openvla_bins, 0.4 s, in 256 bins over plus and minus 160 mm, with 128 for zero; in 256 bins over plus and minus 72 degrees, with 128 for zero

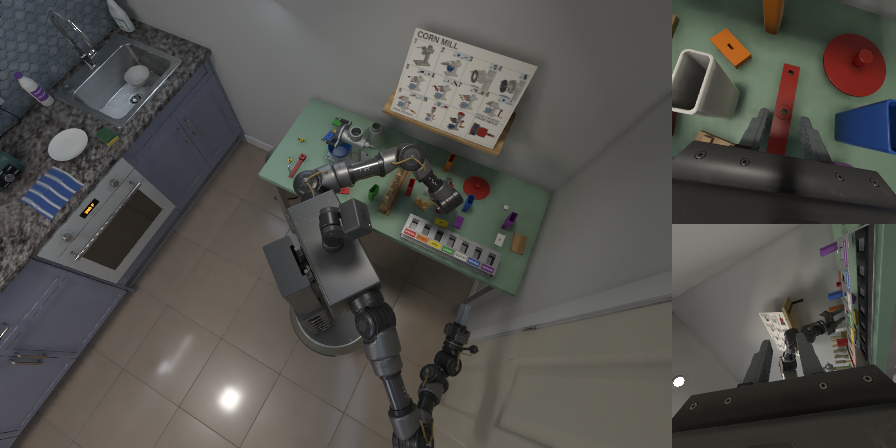R 474 307 1273, 34 -93 10, 2 11 99, 34. L 500 -120 1595, 30 -16 94, 88 42 -21, 43. Base. Camera 1489, -5 -38 -92

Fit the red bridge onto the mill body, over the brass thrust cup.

128 128 128 128 128 128 79 135 124 146 128 129 128 100 128 128 128
